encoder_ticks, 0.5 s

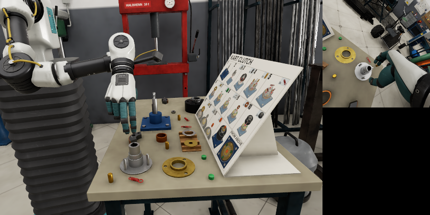R joints 6 46 93 9 -103 94, 362 -589 969, 0 0 -100, -16 -99 0, 50, tips 15 14 124, 23 79 125, 6 80 125, -10 40 66, -22 39 59. Torso joints 443. Base. Camera 344 -1102 1185, 19 93 -32, 97 -22 -5
2113,2570,3103,2145,881,3123,50,15,14,124,23,79,125,6,80,125,-10,40,66,-22,39,59,443,0,0,2048

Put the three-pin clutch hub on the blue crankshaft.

2107,2568,3043,2144,963,3091,51,15,14,125,23,79,125,6,80,125,-10,40,66,-21,39,59,443,0,0,2048
